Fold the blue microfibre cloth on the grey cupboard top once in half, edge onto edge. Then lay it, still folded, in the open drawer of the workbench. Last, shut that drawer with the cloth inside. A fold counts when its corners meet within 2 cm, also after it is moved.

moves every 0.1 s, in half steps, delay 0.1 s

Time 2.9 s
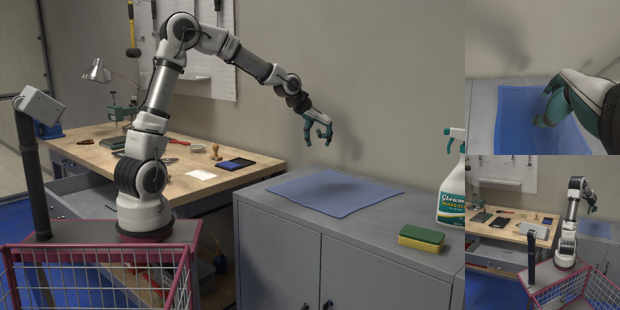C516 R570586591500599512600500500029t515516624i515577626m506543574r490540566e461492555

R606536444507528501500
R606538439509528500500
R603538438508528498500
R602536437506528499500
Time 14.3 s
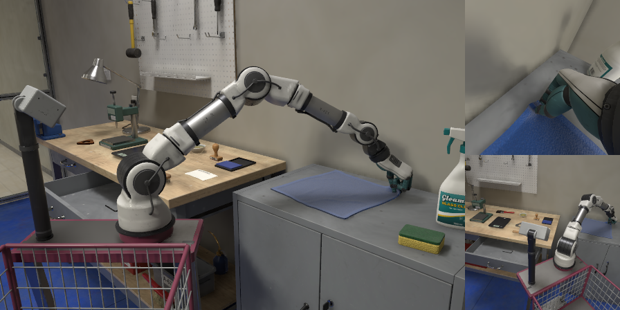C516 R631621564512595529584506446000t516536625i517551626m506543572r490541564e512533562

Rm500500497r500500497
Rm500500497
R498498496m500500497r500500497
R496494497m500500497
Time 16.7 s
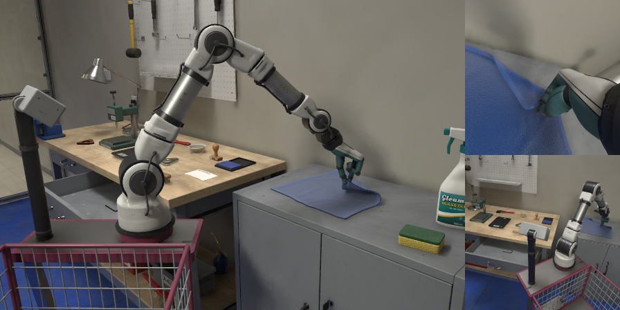C516 R587610559501600500599499513000t516537625i517551625m506545563r490543556e485501543

R461492459501460502500e495492384
R467494456503460501500e497502385
R469496453503460501500
R470496446501456502500
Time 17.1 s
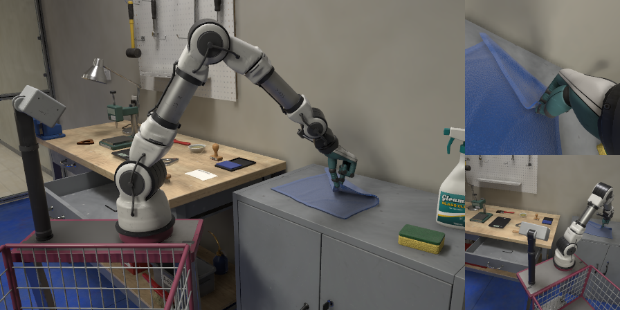C516 R579610551500600499591500541000t516537625i517551625m506545563r490543556e483498520

R474498439501450502500e502528376
R479500437503446501500e504538381
R482504433503446501500e508546388
R486508437503450501500
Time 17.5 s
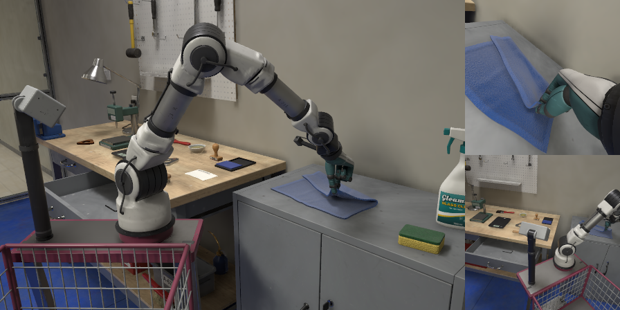C516 R574610539501600499570500572000t516537625i517551625m506545563r490543556e482503495

R489512443503454501500
R493514447501460502500
R495516451501464502500
R496518453501464502500
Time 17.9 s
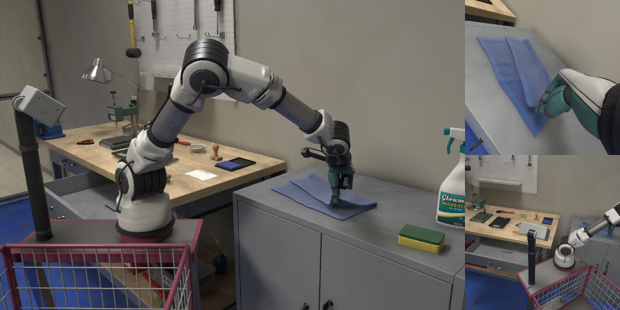C516 R572613528500600500544500590000t516538625i517551625m506545563r490543556e484513478

R496516462500470500500
R496508479500484500500
hold
hold
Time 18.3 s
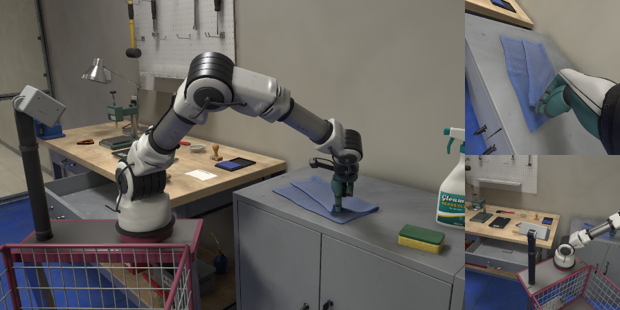C516 R572616522500600500527500596000t516538625i517551625m506545563r490543556e486520471

hold
R493498486
R486500476
R487500480
hold
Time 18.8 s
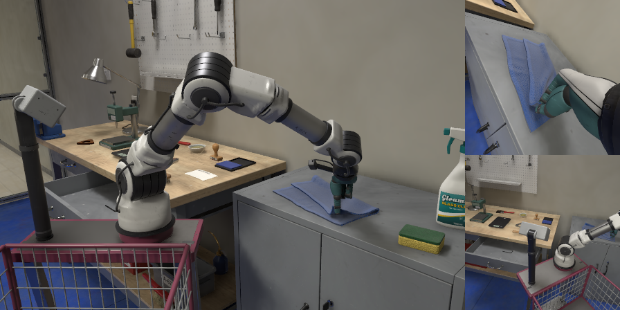C516 R570616519500600500528500596000t516538625i517551625m506545563r490543556e485519470

hold
hold
R498494496t502527488i505474487m500500501
Rt500510495i501492496m500499505r500499504
R497494499t499491499i498517501m500499509r500500507
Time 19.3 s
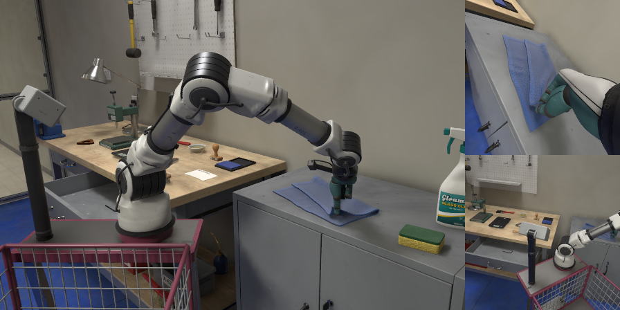C516 R570616518500600500528500596000t516537625i517551625m506545563r490543556e484519469

Rt499484499i498522500m500501507r500498509
Rt499482500i498523499m500500503
R499492498t500490500i500511499m500500502
R499474498i500502500m500500502
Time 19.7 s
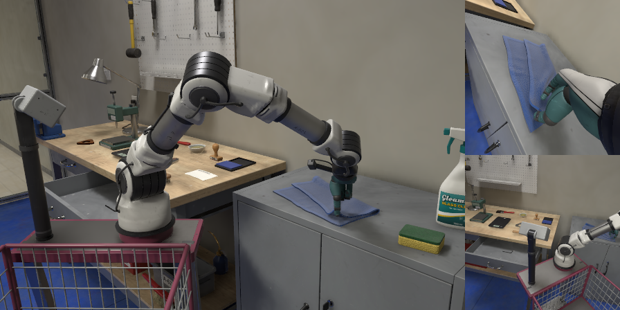C516 R570616518500600500528500596022t515522624i515573625m506544571r490541565e484519470

R497456504m500499503
R495448525500508500500m500500502
R492452551500520500500m500500501
R488466587500530500500
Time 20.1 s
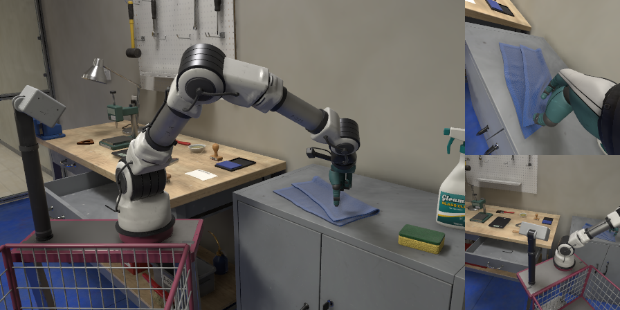C516 R570608522500600500532500595023t515521624i515573625m506544574r490540566e482515473

R485478611500538500500
R478486624500544500500
R471488625502546499500
R462494625505548502500
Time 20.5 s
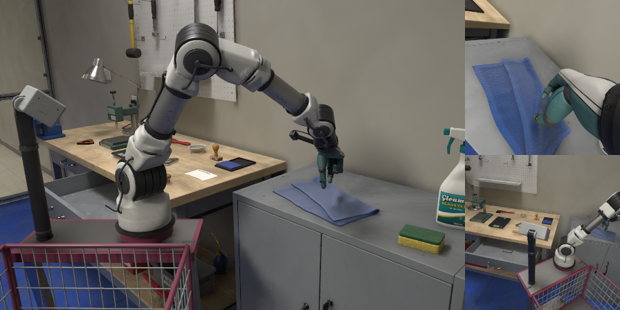C516 R567604542499600500553501585023t515521624i515573625m506544574r490540566e478504489

R457500618507548505500
R455504606508546507500
R455506597508542507500
R463506573506532504500
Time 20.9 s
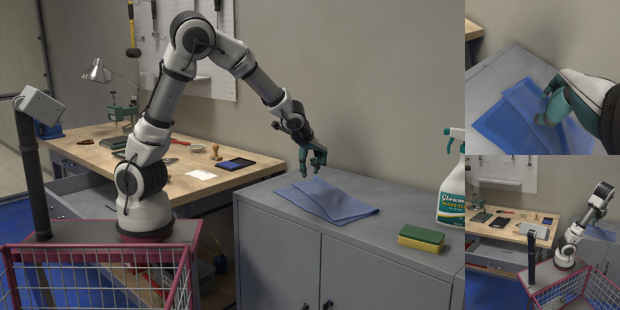C516 R558605570496600505581500558023t515521624i515573625m506544574r490540566e474494512

R472502555505524502500
R484498531503514501500
hold
hold
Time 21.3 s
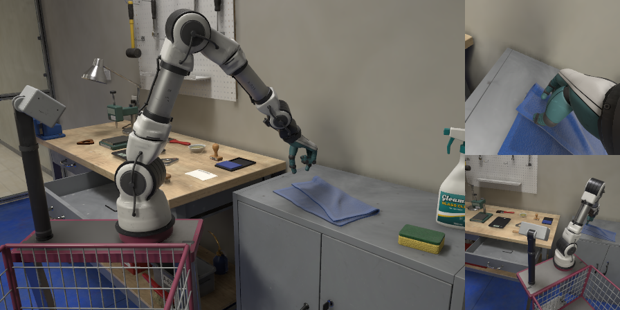C516 R554606580495599509589500545023t515521624i515573625m506544574r490540566e470492526

R498498496
R497500499503502501500
R494510505506518504500
R491524513512538505500
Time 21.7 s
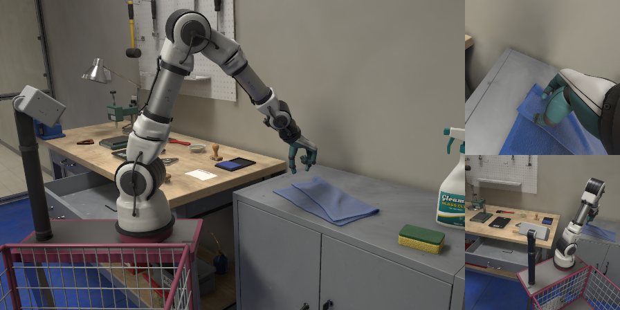C516 R554607581495599510590500543023t515521624i515573625m506544574r490540566e470492526

R488532520514548506500
R488534517515550508500
R489532514513544507500
R492530511509534504500
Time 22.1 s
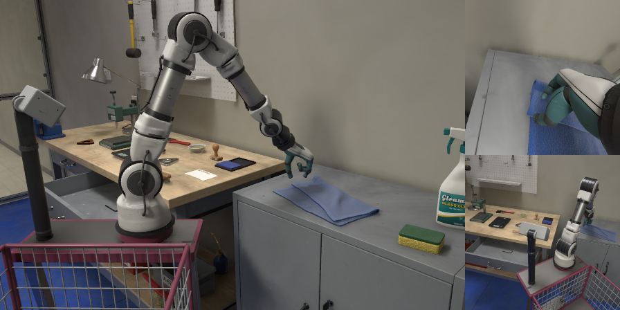C516 R552613585495598521599502515023t515521624i515573625m506544574r490540566e470492538

R496526505505518502500
R496526502502506499500
R497516499
R497504499
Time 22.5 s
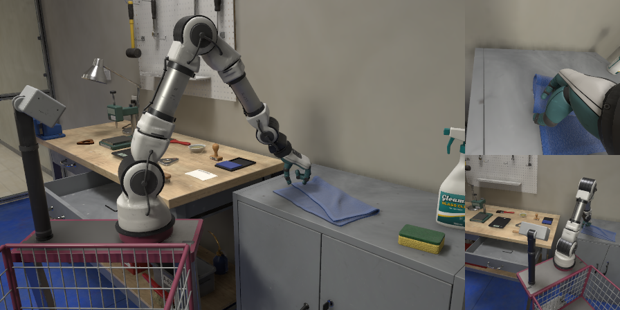C516 R551620587497597526600504499023t515521624i515573625m506544574r490540566e473494543

hold
hold
Ri500499500
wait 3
R498500496
hold
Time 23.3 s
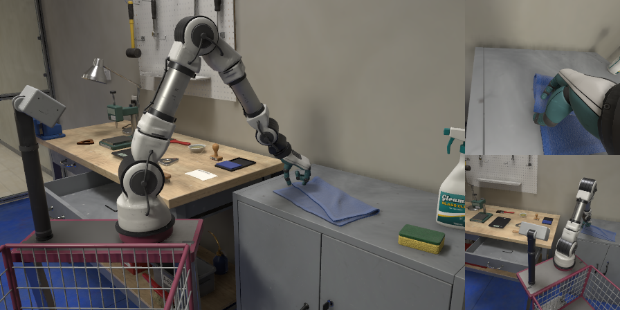C516 R551620587497597526600503500023t515521624i515573625m506544574r490540566e473494543

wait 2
R497500499t500504500i500495500
R497502499
Ri500495500
Rt500503501i500495500
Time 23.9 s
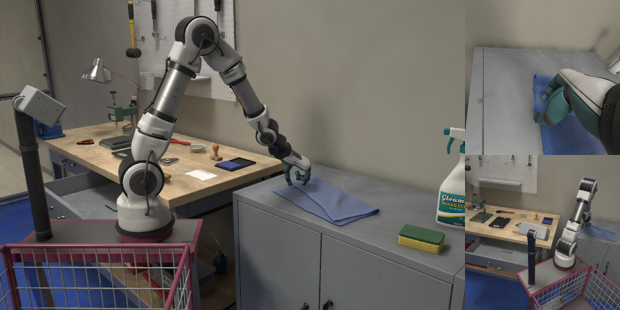C516 R552621587497597526600503500018t515523624i515570625m506544574r490540566e474495543

Ri500495500
Rt500504500i500495500
Rt500506500i500494500
Ri500494500
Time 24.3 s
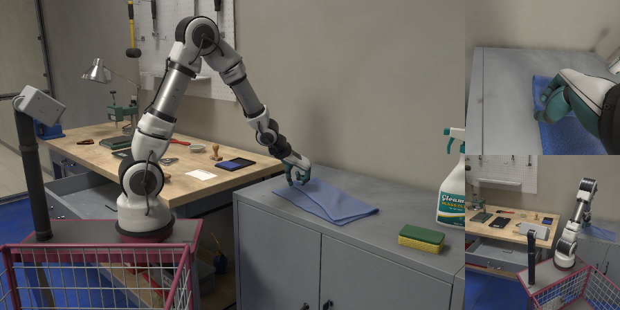C516 R552621587497597526600503499013t515526625i516565626m506544574r490540566e474495543

Rt499505500i500494500
Rt500505500i501494500
Rt500505500i501494500
Rt500505500i501493500
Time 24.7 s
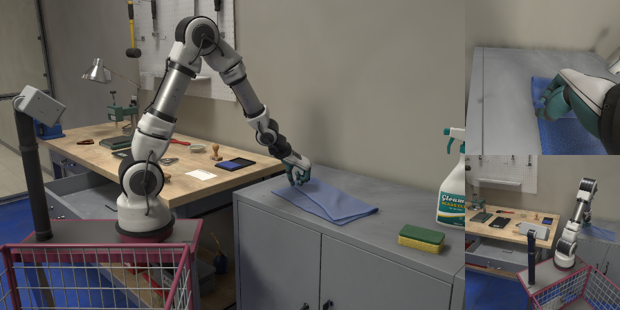C516 R552621586497597526600503499005t515532625i516560626m506544574r490540566e474495543

Rt500506500i501493499
Rt500507499i501492498
Rt500508499i500497499
Rt501509498i501492498
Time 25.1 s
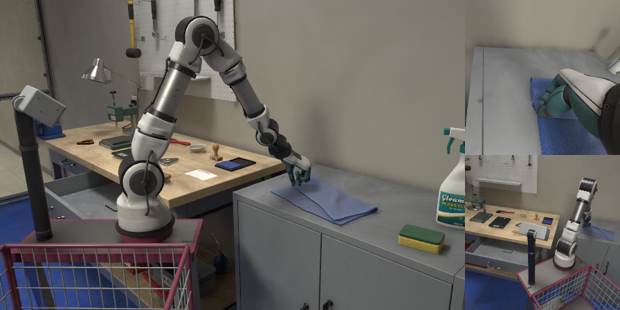C516 R552621587497597526600503500000t514537626i516555626m506544574r490540566e474495543

Rt502519493i503481493m500500498r500500498
R496498497t504529488i505471487m500500497r500500497
R496486497t504533485i506468484m500500497r500500497
R496472497m500500497r500500497
R493462495m500500497r500500497
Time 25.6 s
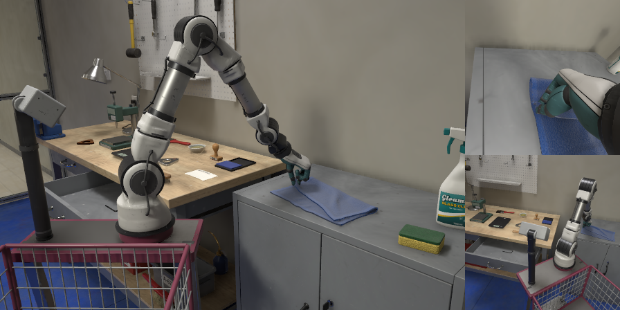C516 R551619586497597526600503500000t514537625i517553626m506544571r490541563e473494543

R487460488501498502500m500500497
R477462480499494503500m500500497r500501497
R469464471499492503500m500500497
R463464467499490503500m500500497r500501497
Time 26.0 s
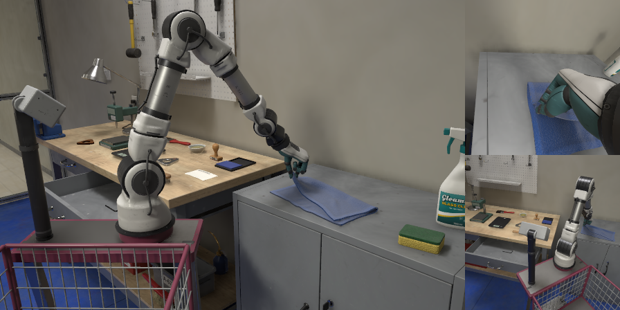C516 R548612584495597526600504502000t514537625i517553626m506544567r490541559e465491542

R462464465500490504500m500500497
R465468471502490504500r500501498
R472474476501492502500m500501498
R485484483r500501499
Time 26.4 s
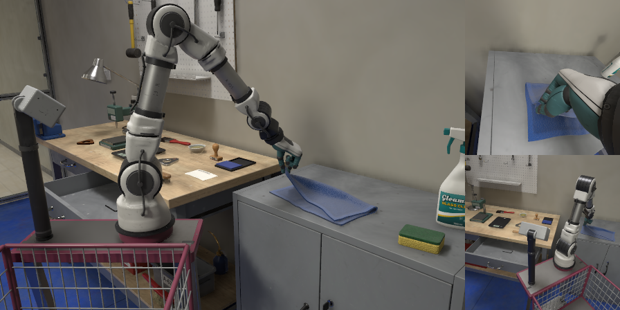C516 R541605577491596525599507509000t515537625i517553626m506544564r490542556e456487534

hold
hold
R497498499
hold
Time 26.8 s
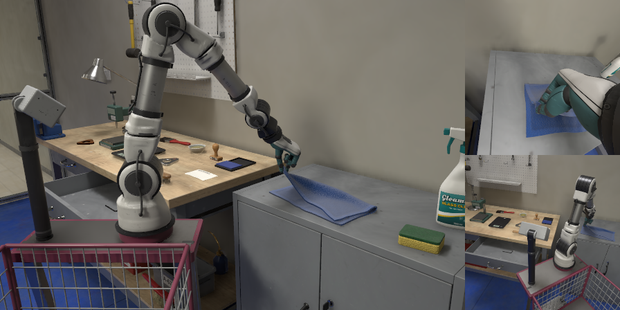C516 R540604576491596525599507510000t515537625i517553626m506545563r490543556e453487532

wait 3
R496498497
R487510497
R478524500
R469534500
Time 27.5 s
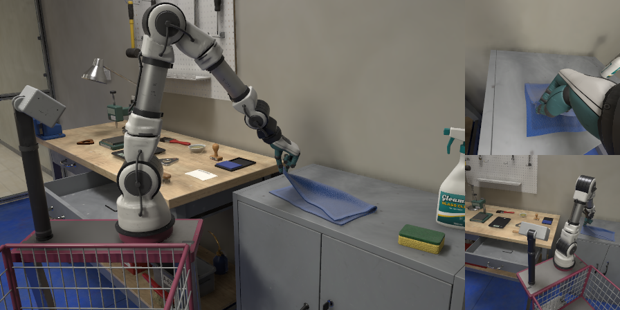C516 R539605576491596525599507510000t515537625i517553626m506545563r490543556e454487531

R465536502
R465534502
R470530502
R482516500
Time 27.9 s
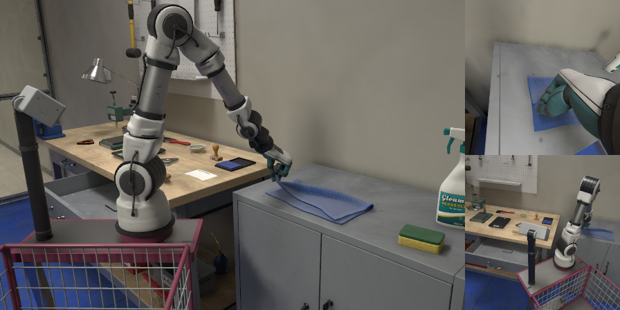C516 R532613577491596525599507510000t515537625i517553626m506545563r490543556e459488527

hold
hold
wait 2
R496494497t503528487i505473487m500500501r500500501
Rt502511494i502491495m500499505r500498504
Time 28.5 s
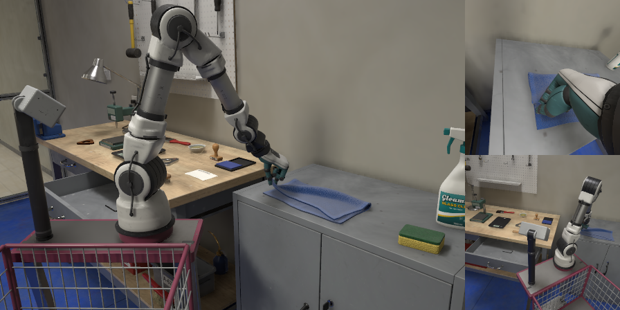C516 R530616578491596525599507510000t515537625i517553626m506545563r490543556e461488526

R496494497t501491499i499512500m500498508r500498508
R499496498t500484500i498521500m500500506r500500507
Rt500482500i498520499m500500503r500499506
R499494498t500489500i499511499m500500502
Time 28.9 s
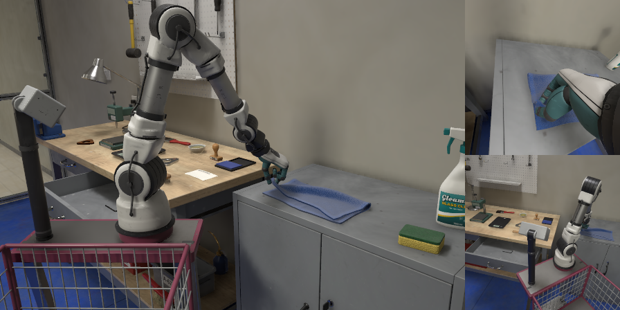C516 R530615577491596525599507510008t515530624i516563626m506544570r490541563e460488526

R498476496t500497500i500502500m500500502
R499456494500498500500m500500503
R514448479494488496500t500501500
R531450464489478492500i500499500
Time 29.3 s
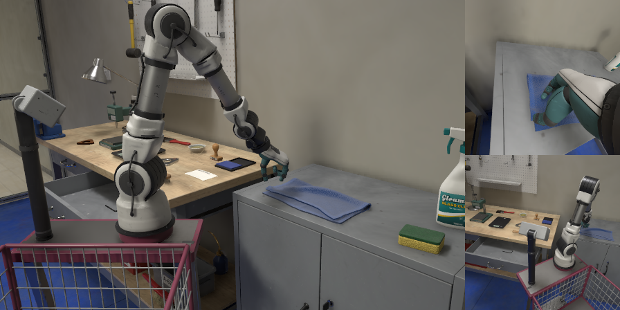C516 R530611577491596525599507511023t515520624i515573626m506544573r490540566e455487528

R544466446485468488500
R552478435482460487500e523506457
R561486426479454486500e537512450
R566492422478450484500e546518436
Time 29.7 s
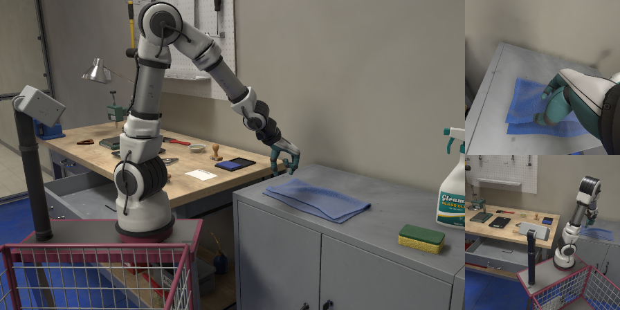C516 R539604567494599513595502531022t515521624i515573626m506544574r490540566e453487522

R567496416483448488500e556526416
R562500424490444494500
R558504425496442500500
R557506426498442501500
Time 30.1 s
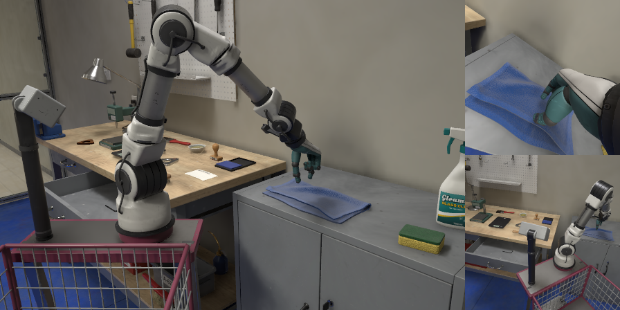C516 R553604550499600499576501565022t515521624i515573626m506544574r490540566e464492506

R556508424498442501500
R559510423498442501500
R552510431498448501500
R543508442499458503500
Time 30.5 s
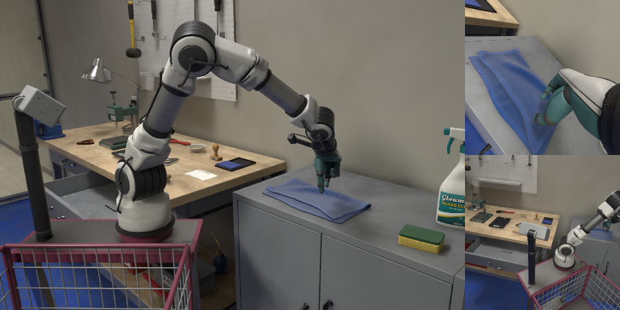C516 R566606534499600497542503591022t515521624i515573626m506544574r490540566e478504488

R524502463498472501500
R510500484
R500496496500498500500
R497496499
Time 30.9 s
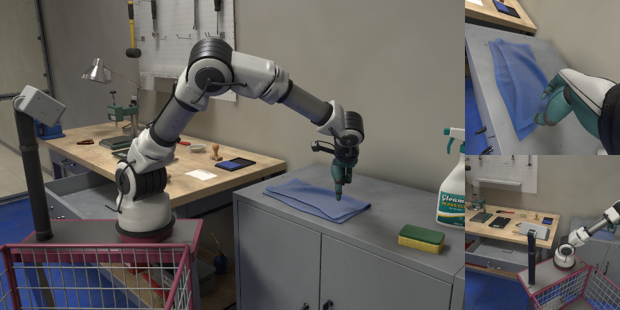C516 R572607526499600496522504598022t515521624i515573626m506544574r490540566e486512482

hold
R494504492
R486516482
R481526472
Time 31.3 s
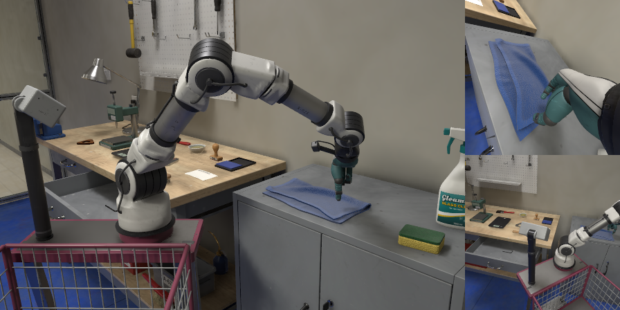C516 R572608526499600496522504598022t515521624i515573626m506544574r490540566e486512481

R477532464
R479532468
R486528476
R491526487
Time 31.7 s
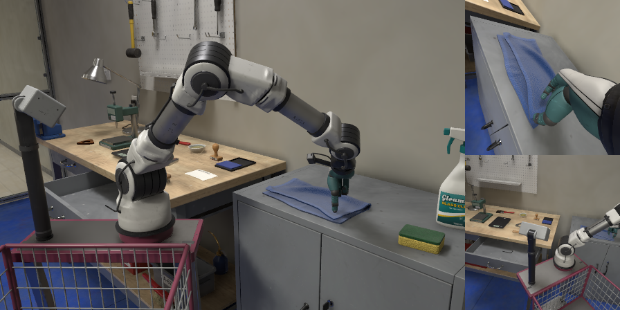C516 R568615520499600497522504597022t515521624i515573626m506544574r490540566e485514477

R495524494
R497516499
hold
hold
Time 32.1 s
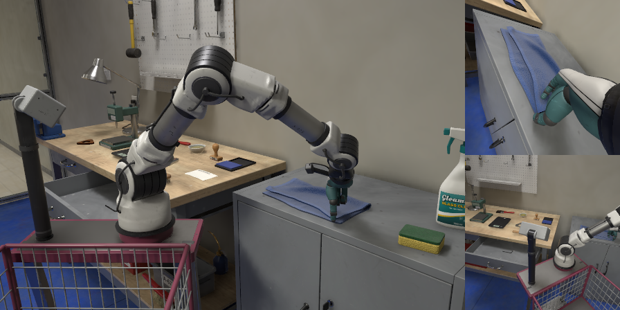C516 R567620518499600496522504597022t515521624i515573626m506544574r490540566e486516475

Rt500501500i500499500
R499500498t500505500i500495500
R499502498
Rt500505500i500495500
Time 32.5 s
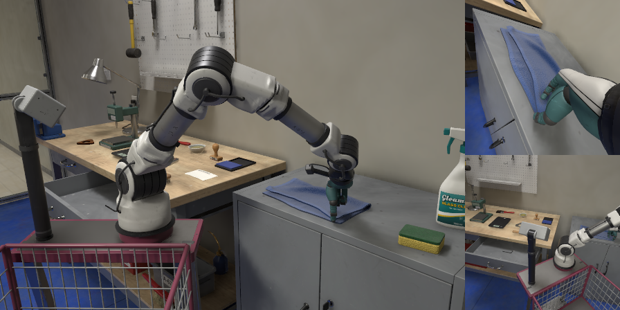C516 R567620518499600497522504597018t515524624i515571626m507544574r490540566e486516475

R496500497t500504500i500494500
Rt500504500i500494500
Rt500504500i501494500
Rt500504500i501493500
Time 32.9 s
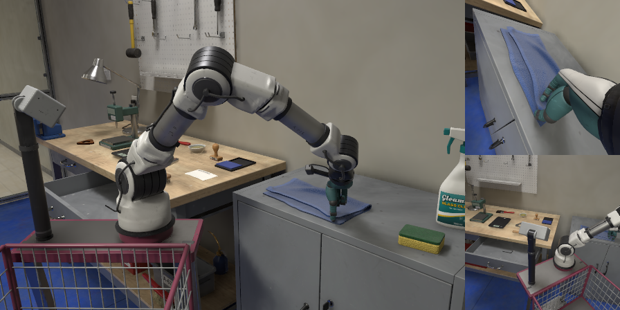C516 R567620518499600497522503597011t515529624i515565626m507544574r490540566e486517475

Rt500504500i501493500
Rt500504500i501493500
Rt500504500i501493499
Rt500504500i501492499
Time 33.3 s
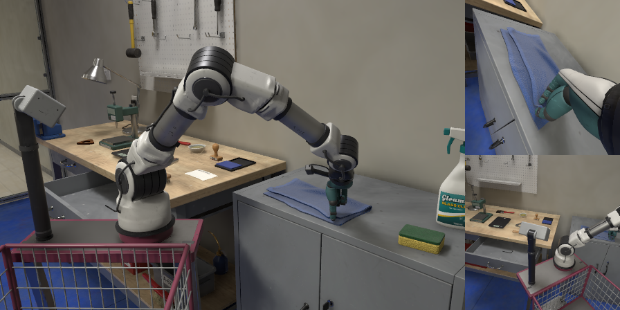C516 R567620518499600497522503597004t515533624i516559626m507544574r490540566e486517475

Rt500505500
Rt500505500i501494499
Rt500506500i501494499
Rt500507499i500498499
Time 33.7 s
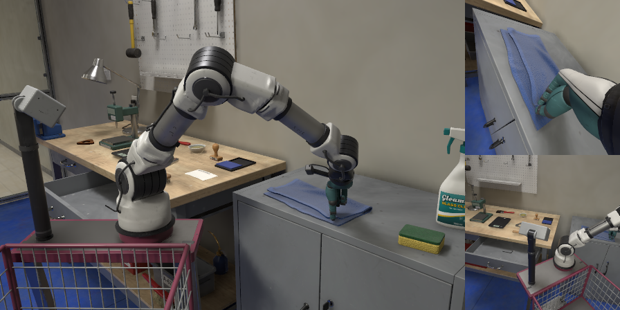C516 R567620518499600497522503597000t516536625i517554626m506544574r490540566e486517475

Rt500509499
Rt500510497i501492497
R499498498t501519493i503480493m500500498r500500498
R499484498t503528486i505471486m500500497r500500497
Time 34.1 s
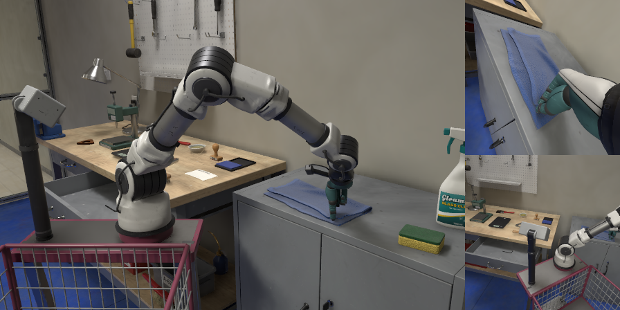C516 R567620518499600497522504597000t515539626i517555626m506544574r490540566e486517475

R499468498t503531485i504469484m500500497r500500497
R507458496502496499500i503469484m500500497r500500497
R518456495504492498500m500500497r500500497
R526460494504486500500m500500497r500500497
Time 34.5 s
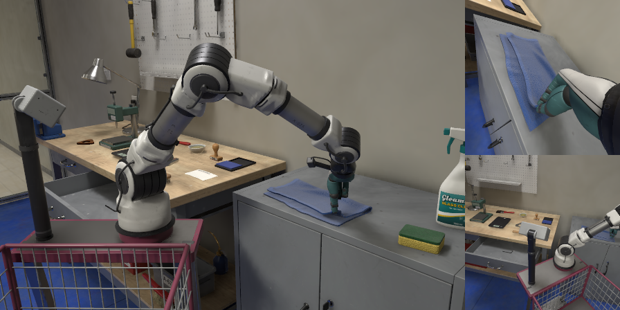C516 R568614518499600497520503598000t514539625i517552626m507544570r490540562e485515476

R528466493504484500500m500500497r500501497
R518480495m500500497r500501497
R505490497502496499500m500500497
Rm500500497r500501498
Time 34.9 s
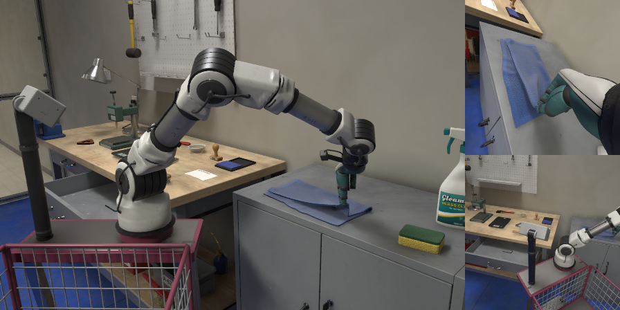C516 R573609517500600500512500599000t514539625i517552626m507544566r490541558e488517475

Rm500501498
Rm500501498r500501499
R496500497r500501499
R489512492
R480526488
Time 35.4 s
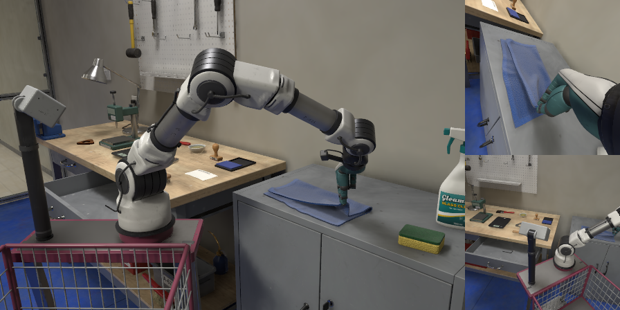C516 R573609517500600500512500599000t514539625i517552626m507545563r490542556e488518475

R477532485
R478530487
R484520490
hold
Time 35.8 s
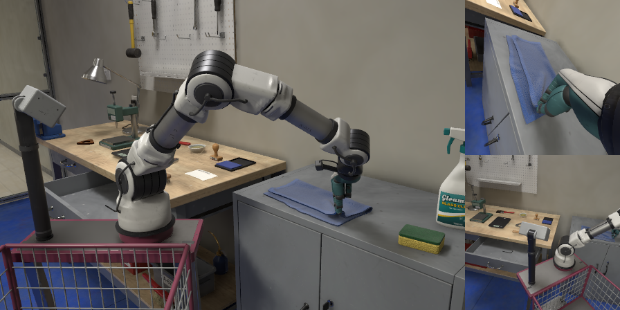C516 R570615515500600500512500599000t514539625i517552626m507545563r490543556e487519473

hold
hold
R499494498t504527488i505474487m500500501r500500501
R499492498t503510495i502492496m500499505r500499504
